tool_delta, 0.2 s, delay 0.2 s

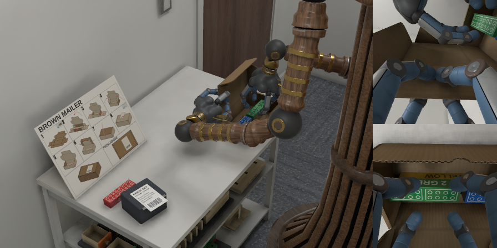R 283 1357 1930, -17 98 11, -96 -14 -22, 68, tips 0 -44 179, 44 0 179, 0 44 179, -44 0 179. L 137 1286 1886, 54 3 84, 68 56 -46, 8, tips 0 14 173, 14 3 172, -1 -14 174, -14 -1 173. Base. Camera 1445, -1 60 80, 100 1 0

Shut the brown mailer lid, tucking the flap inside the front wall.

R496501519505504501499t500500500i500500500m500500500r500499500 L497503499500499499492t499486491i481486486m503518488r522518483 B500500500
